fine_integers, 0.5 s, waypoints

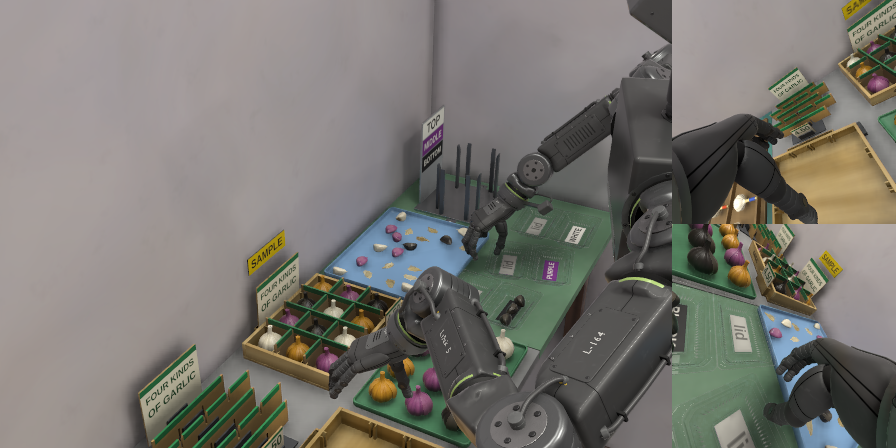R 311 -436 49, 1 0 -100, 91 41 1, 36, tips 12 15 105, 20 64 106, 6 64 106, -9 34 55, -18 32 50. L 437 181 198, 0 0 -100, -100 0 0, 81, tips 13 10 103, 18 -89 104, 3 -90 105, -11 -90 102, -24 -88 86. Base. Camera 264 1099 1033, 20 -83 -52, -98 -22 -3
31139,-43583,4894,17047,26286,82,3576,1239,1545,10459,2031,6390,10567,570,6372,10555,-854,3359,5527,-1829,3243,4958,43654,18075,19841,22205,-22203,-13,8060,1270,1035,10330,1771,-8903,10425,336,-8953,10525,-1052,-9010,10210,-2364,-8789,8573,0,0,0

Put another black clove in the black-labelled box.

39438,-54359,4714,11505,29037,639,3599,1243,1584,10450,2028,6396,10564,567,6378,10552,-858,3351,5532,-1810,3243,4959,43660,18013,19827,22210,-22207,-10,8060,1270,1035,10330,1771,-8903,10425,336,-8953,10525,-1052,-9010,10210,-2365,-8788,8573,-5,-1,1
